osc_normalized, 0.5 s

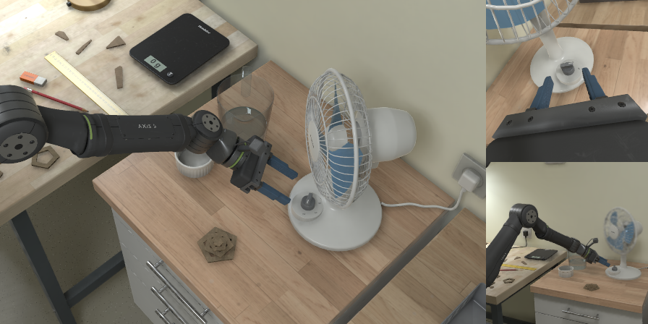R 157 -805 55, -37 -77 -52, -90 43 0, 58. Camera -583 -544 1202, 58 -13 -81, -17 -99 3

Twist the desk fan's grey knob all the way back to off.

[-0.102, -0.204, -0.145, 0.000, 0.000, 0.000, 0.23]
